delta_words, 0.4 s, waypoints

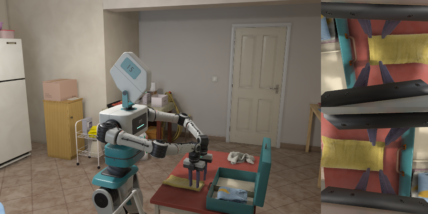R 215 849 1656, 4 100 6, 88 0 -48, 34. L 272 849 1752, -2 100 -6, -95 0 31, 34. Base. Camera 895, 0 21 98, 100 0 0

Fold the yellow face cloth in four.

R right 12 down 9 near 5 tipnear 1 ccw 5 L left 3 down 10 near 6 cw 5 B500500500
